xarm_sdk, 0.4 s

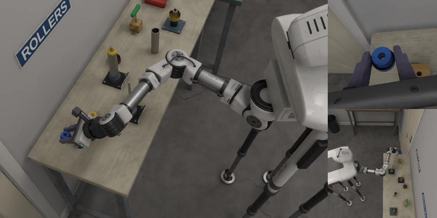R 947 57 143, 80 -14 -58, -18 -98 -2, 37. Base. Camera 653 649 1224, -5 -55 -84, -100 3 4
arm.set_servo_cartesian([946.9, 56.9, 143.2, -178.4, -54.5, -11.8])
arm.set_gripper_position(283)
base.move(0.0, 0.0, 0.0)

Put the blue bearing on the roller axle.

arm.set_servo_cartesian([866.5, 12.5, 181.1, -178.4, -54.7, -2.8])
arm.set_gripper_position(3)
base.move(-0.1, -0.2, 0.0)
